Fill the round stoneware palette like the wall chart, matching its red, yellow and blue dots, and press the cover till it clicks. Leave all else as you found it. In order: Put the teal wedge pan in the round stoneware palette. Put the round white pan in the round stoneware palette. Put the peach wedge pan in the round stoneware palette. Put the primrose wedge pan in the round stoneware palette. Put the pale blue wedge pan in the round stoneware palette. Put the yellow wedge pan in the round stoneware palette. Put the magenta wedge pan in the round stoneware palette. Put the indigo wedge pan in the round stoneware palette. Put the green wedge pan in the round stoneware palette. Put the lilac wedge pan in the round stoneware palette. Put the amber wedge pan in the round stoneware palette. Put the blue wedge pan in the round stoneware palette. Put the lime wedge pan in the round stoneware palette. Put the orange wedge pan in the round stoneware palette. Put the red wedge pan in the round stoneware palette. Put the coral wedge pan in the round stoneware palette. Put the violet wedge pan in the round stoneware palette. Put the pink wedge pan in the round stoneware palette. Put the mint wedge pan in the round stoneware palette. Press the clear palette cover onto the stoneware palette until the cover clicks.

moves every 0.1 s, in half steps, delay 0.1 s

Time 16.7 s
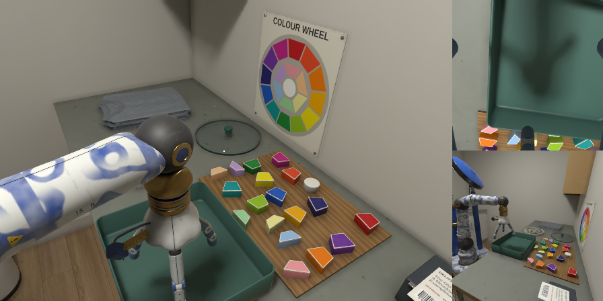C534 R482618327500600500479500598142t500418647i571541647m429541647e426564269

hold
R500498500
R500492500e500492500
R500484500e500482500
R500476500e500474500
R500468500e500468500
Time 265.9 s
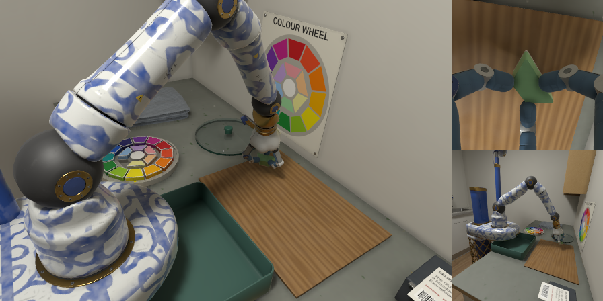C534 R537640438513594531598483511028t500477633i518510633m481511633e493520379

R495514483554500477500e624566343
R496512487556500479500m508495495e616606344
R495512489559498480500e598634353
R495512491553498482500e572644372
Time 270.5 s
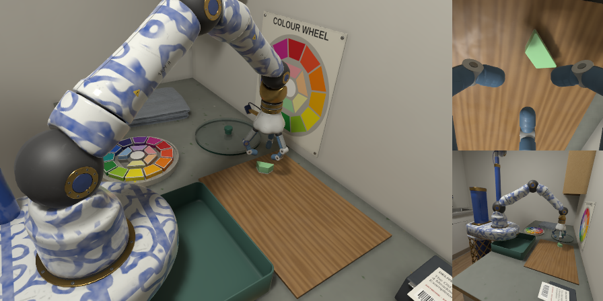C534 R535633435500600500599500516053t500466635i530518637m470517636e487524389

R490528466
R494518479498496501500
R497508490
hold
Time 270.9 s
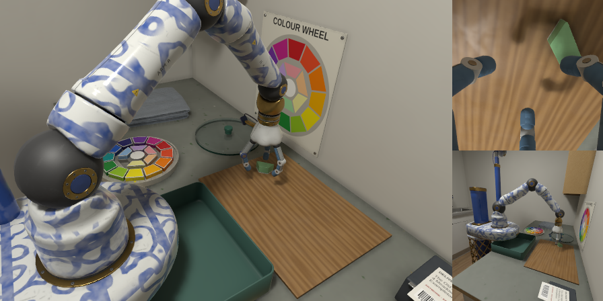C534 R533638428500600500598500521074t500455647i539523646m461523646e488522387

hold
R501514498
R501526498
R499526498
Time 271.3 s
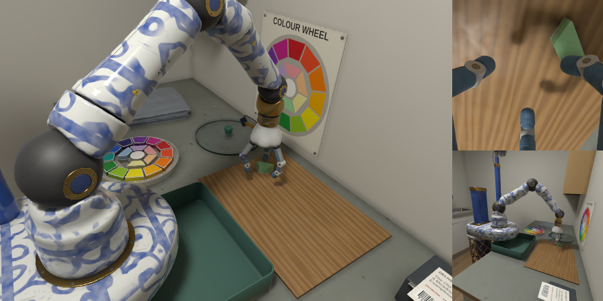C534 R533639427500600500598500522075t500455646i539523647m461523646e488522387

R500516500
R500508500
R500506500
R499504496
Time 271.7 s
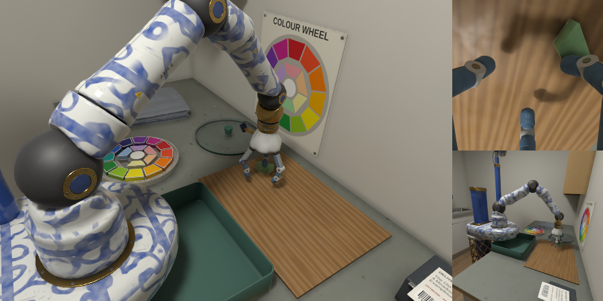C534 R533643427500600500598500522074t500455646i539523646m461523646e489525388

R498504492500500500500
R497504489
R497504489
R497506490
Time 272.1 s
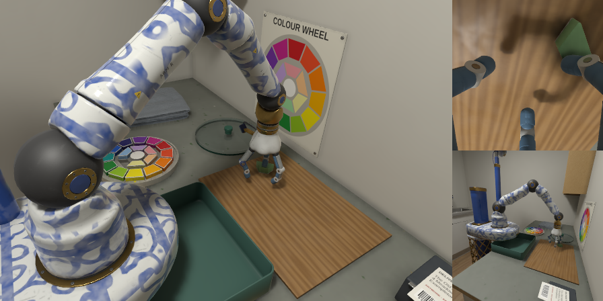C534 R533644426501600501598499522075t500455646i540523646m461523646e489524387

R498506492
R498508494i502501501
R498508494
R496506495i502501501
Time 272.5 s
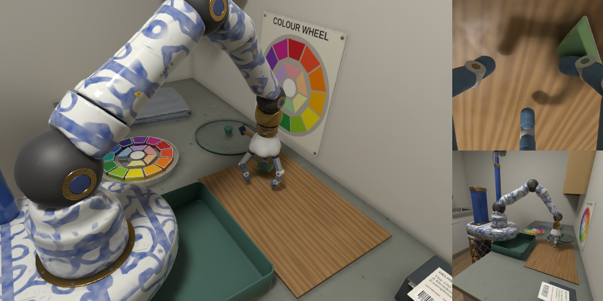C534 R533645424500600500598499522074t500455646i538522646m461523646e489524387

R496504495
R499504496
R501504496
R499506496i500500499
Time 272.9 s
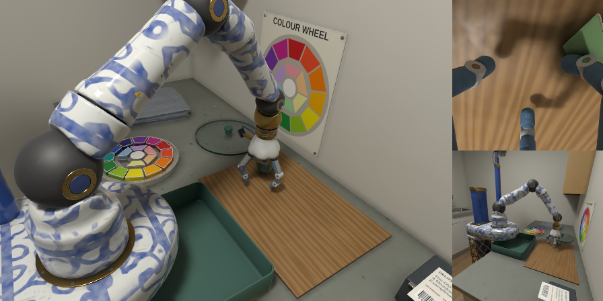C534 R532646423500600500598500522075t500455646i540523647m461523646e490524387

R499502498
R499486498
R499468498
R500458500
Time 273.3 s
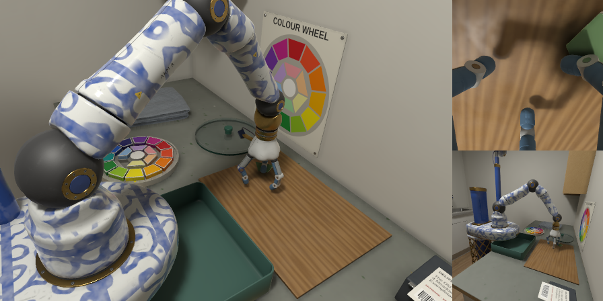C534 R532646423500600500598500522075t500455646i540523646m461523646e490523386

R500460500
R500474500
hold
hold
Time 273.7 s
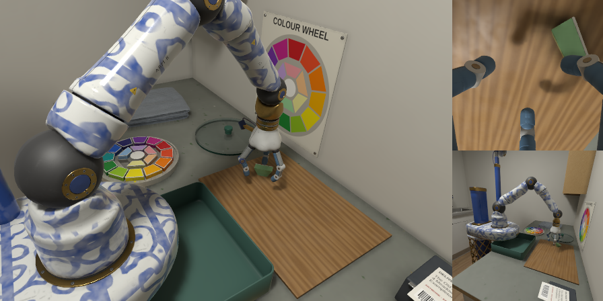C534 R532638423500600500598500522075t500455646i540523646m461523646e487519384

hold
R502516501500498500500
R505530503
R505528503
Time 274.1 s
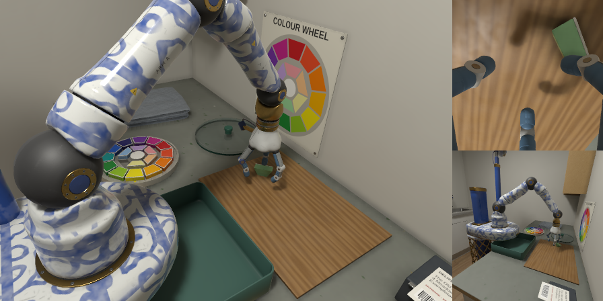C534 R532640423500600500597500522075t500455646i540523646m461523646e488520385

R502518501
R500510500
R499508498
R499504496i500500501
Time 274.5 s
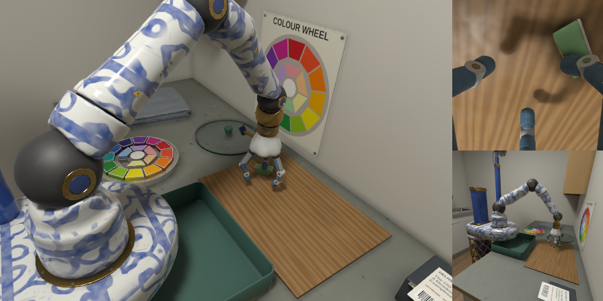C534 R533644423500600500597500523074t500455646i539522646m461523646e489523386

R498500494
R498500492
R497500490
R498502492
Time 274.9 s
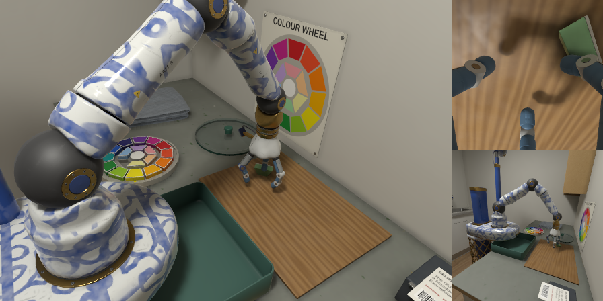C534 R532644422500600500597500523074t500455646i539523647m461523646e489522386

R498502492
R498502494
R500504494
R498504494
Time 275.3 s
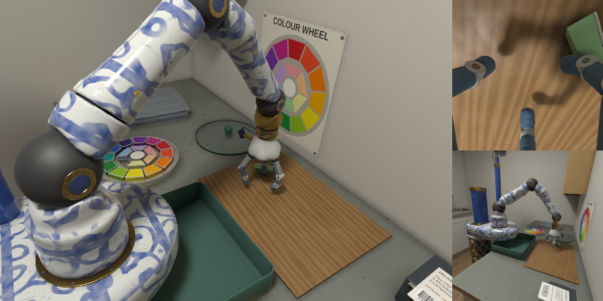C534 R532645420500600500597500523074t500455646i539523647m461523646e489522385

R498504494
R498504494
R499506496
R499504496
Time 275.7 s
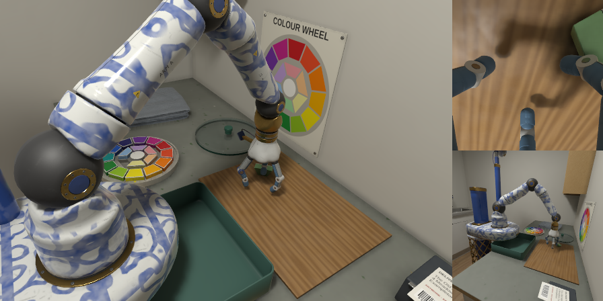C534 R532646419500600500597500523074t500455646i539523647m461523646e490522385

hold
R499488498
R500472500
R500460500
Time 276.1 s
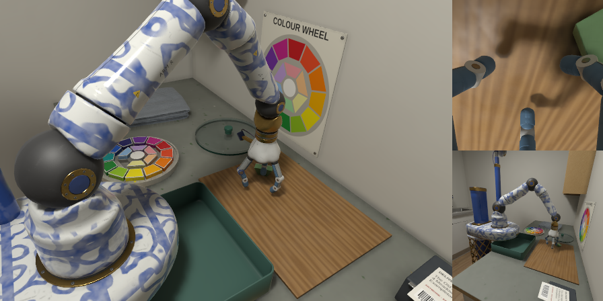C534 R531645419500600500597500523074t500455646i539523647m461523646e490521385

R499460498
R500474500
hold
hold
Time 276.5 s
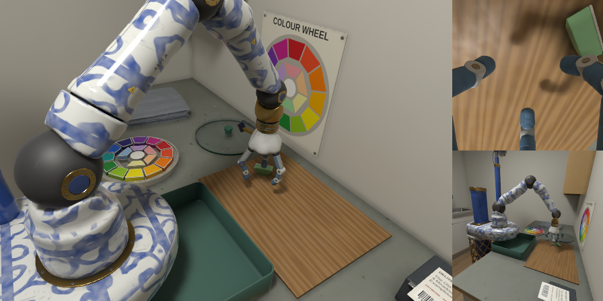C534 R531638419500600500597499523074t500455646i539523647m461523646e487517382

hold
R502500512500498500500
R505502524
R506504527
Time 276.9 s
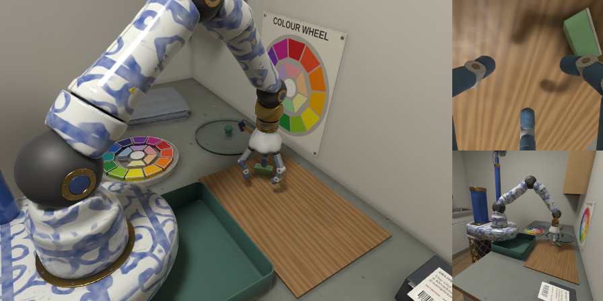C534 R532638421500600500597500523074t500455646i539523647m461523646e487518383

R504506522
R502514514
R500524506
R500524500
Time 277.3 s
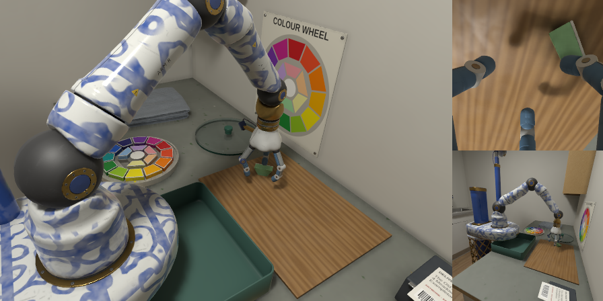C534 R533641424500600500597500523074t500455646i539523647m461523646e488521385

R499516498
R500508500
R500506500
R499506496
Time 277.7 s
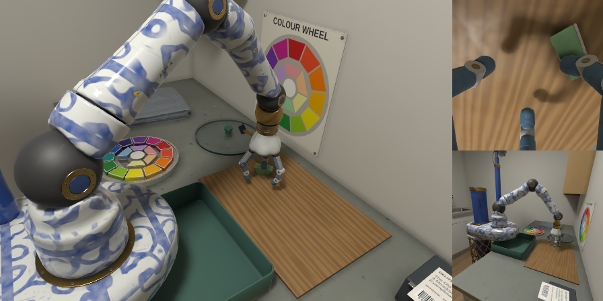C534 R533643425501600500597499523074t500455646i539522647m461523646e489523386

R498506492i501501500
R497506490
R497504490
R497506490
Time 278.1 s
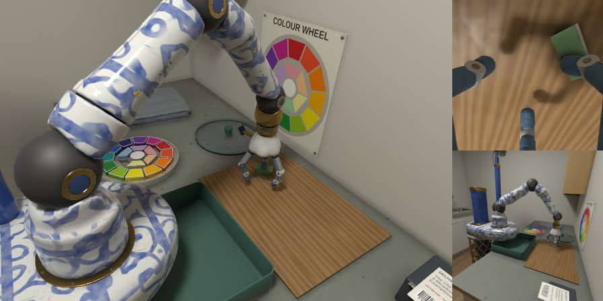C534 R532644423501600501597499523074t500455646i539523646m461523646e489522386

R498506492i501501501
R498508492
R498508494
R500504494i502501501
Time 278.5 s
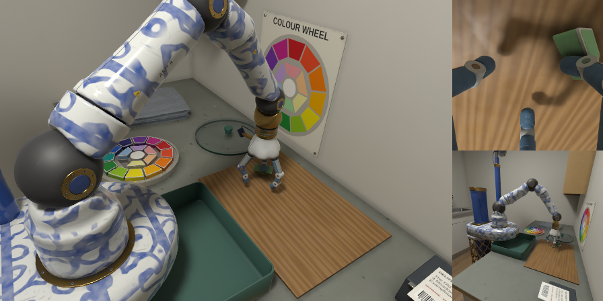C534 R532645422500600500597499523074t500455646i539523647m461523646e489522385

R500504494
R498504494
R499504496
R499504496i499499499
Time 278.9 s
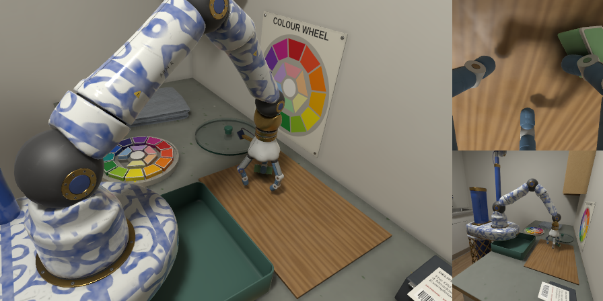C534 R531646421500600500597500523075t500455646i540524647m461523646e490522385

R499502496
R499488498
R499472498
R499462498
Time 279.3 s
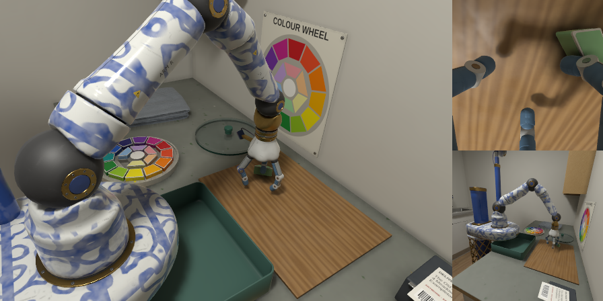C534 R531644420500600500597500523074t500455646i539523646m461523646e490522385

R500460500
R500474500
hold
hold
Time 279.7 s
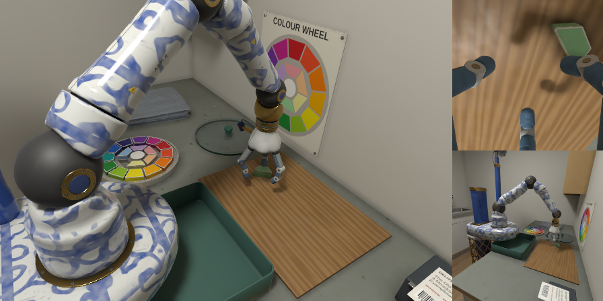C534 R531638420500600500597500523074t500455646i539523646m461523646e487518383

R501500502
R501498502500498500500t500503499i498499499m502499499
R502498506500490500500t500507493i493496492m507496492
R503496511500478500500t500511489i488493486m511494487
R506492521500456500500t500511488i490494488m510494488
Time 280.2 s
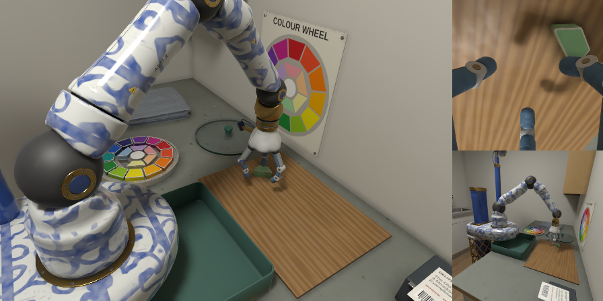C534 R531638421500600500597500526068t500458645i537521645m463521645e487518383

R509490531500438500500t500510492i492495493m509495493
R511496536500428500500t500507496i497498498m503498497
R512500538500426500500i497498499m503498499
R511508536500428500500t500499504i497498499m503498499
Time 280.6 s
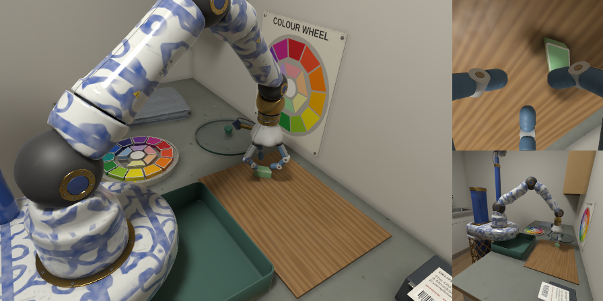C534 R533637427500600500578500562042t500471633i525515633m475515633e490520383

R510512534500432500500t500496504i493496498m507496498
R509514531500442500500t500497500i499500500m501500500
R506514525502454499500t500502497
R505510515502468499500i503502501
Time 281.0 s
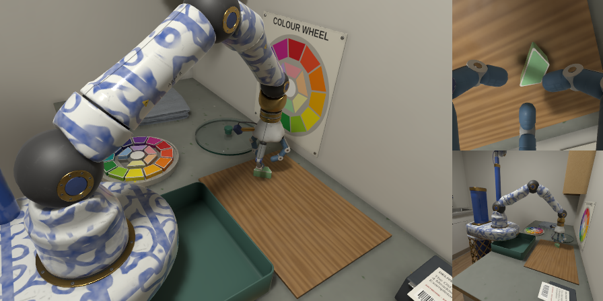C534 R536639434500600499540501592036t500469636i521512632m479512632e495527384

R503506510500480500500
hold
hold
R500500500502500499500
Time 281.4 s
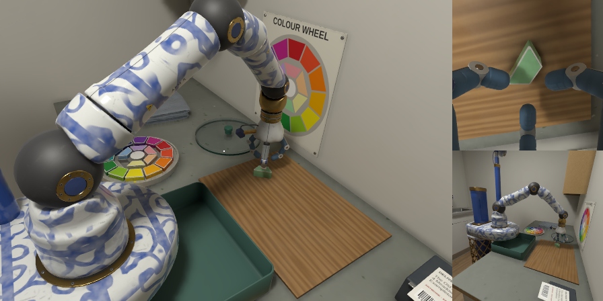C534 R536640436500600500524500597038t500472633i523514632m477514632e497529385

hold
hold
R498524499
R495544497500498500500
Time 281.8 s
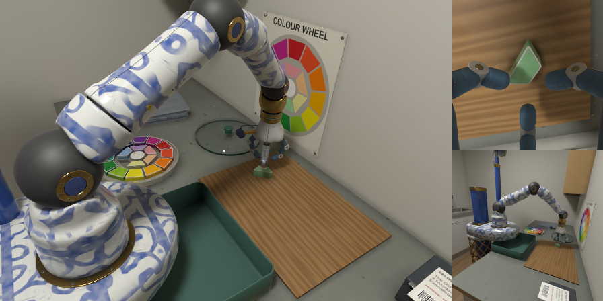C534 R536641436500600500524500597039t500472633i524514633m477514632e497529384

R498540499
R500522500t500504500i498499500m502498500
R500510500t500506500i496497500m504497500
hold
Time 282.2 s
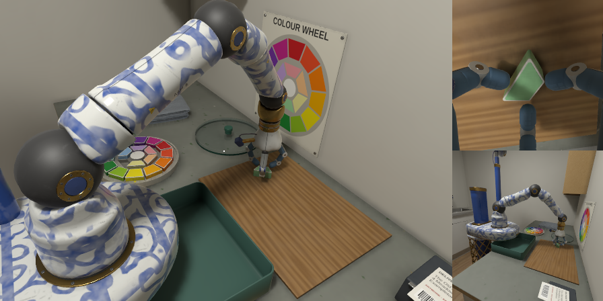C534 R536648436500600500523500597038t500473633i523514633m477514632e498533386

Rt500504500i496497500m504498500
Rt500499500i499500500m501500500
Rt500500498i496498498m504498498
Rt500501498i495498497m505497497
Rt500503498i494497497m506497497
Rm505498498
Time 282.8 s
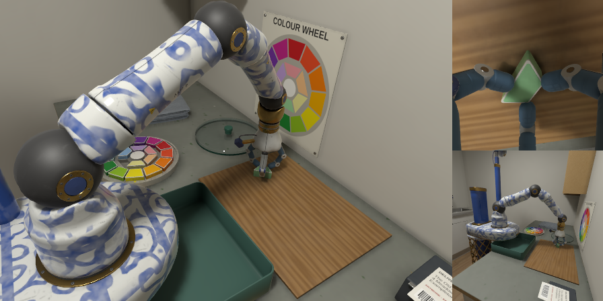C534 R536648436500600500523500597029t500477632i519511632m481511632e498533386

R500498500i496498498
R500492500t500504499i495497498m505497498
R500478500t500504498m505497497
R500466500t500505498i494496497m506496497
R499460498t500505497m506496496
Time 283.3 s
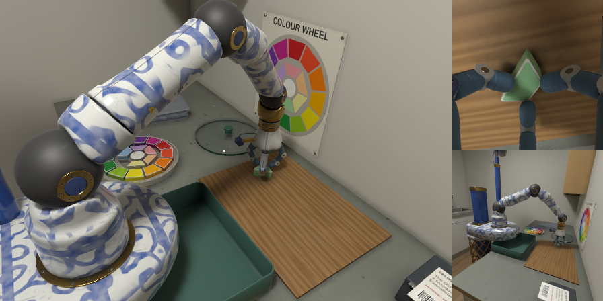C534 R536646436500600500523500597028t500477632i519511632m481511632e498532386

R499462498
R500474500
hold
hold
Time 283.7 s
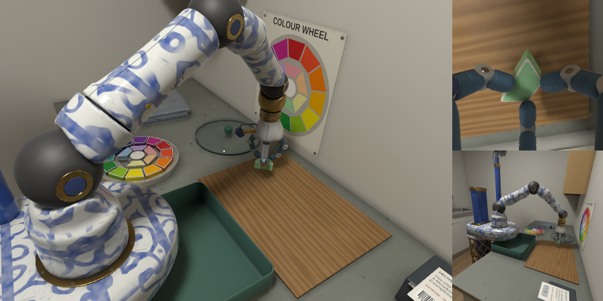C534 R536639436500600500523499597028t500477632i519511632m481511632e496528384

hold
R494496500500502500500
R484492501
R470486503500506500500
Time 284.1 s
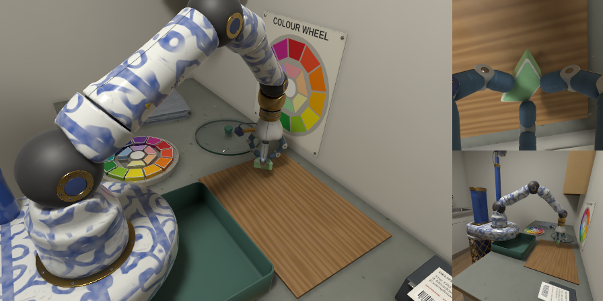C534 R535639436500600500524500597028t500477632i519511632m481511632e496527384

R453484504498508501500
R433484506498512501500
R416490507500514500500
R406496507500516500500
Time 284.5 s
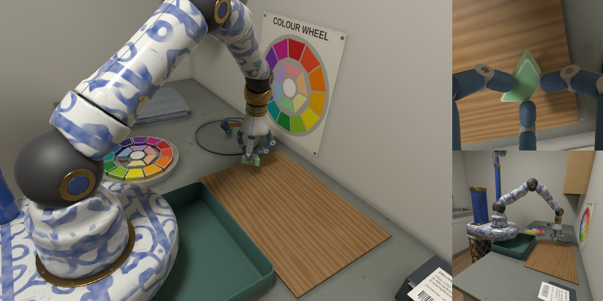C534 R523636437500600500530500595028t500477632i519511632m481511632e490522385

R400500507500518500500
R400500507501518502500
R400500507501518502500
R397502506498518501500i494495496m506495496
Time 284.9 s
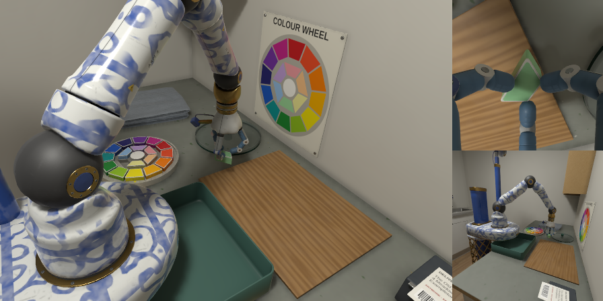C534 R503636439500600500542499591028t500477632i519511632m481511632e479516387

R396502508498518501500
R398502508500518500500
R400500507501518502500
R398500508501516502500
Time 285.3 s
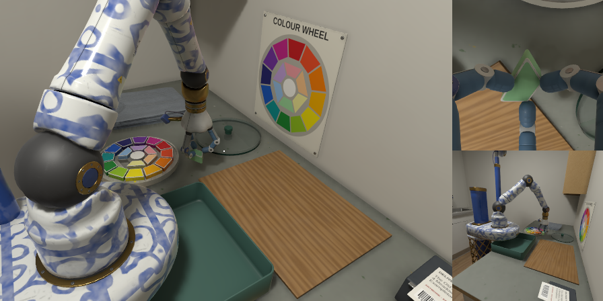C534 R481636441501600500554499584028t500477632i519511632m481511632e467512390

R396502508500518500500
R398502508500518500500
R397502506501518502500
R399500505501516502500
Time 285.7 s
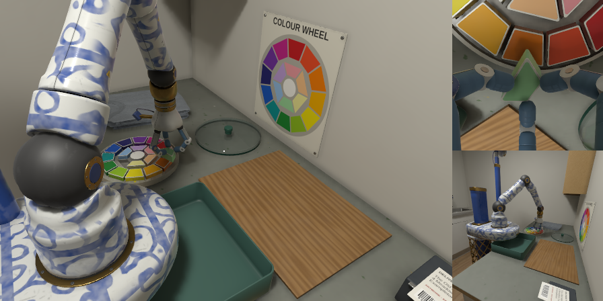C534 R459637443501600500565499576028t500477632i519511632m481511632e454510393

R400500507500516500500
R400504507498518501500
R404508508498518501500
R422514505500514500500
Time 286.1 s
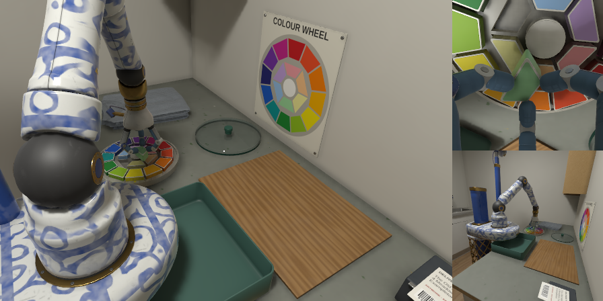C534 R438637445501600500574500567028t500477632i519511632m481511632e441511394

R440518503502510501500
R461516503501506502500
R476510503501504502500
R490506501
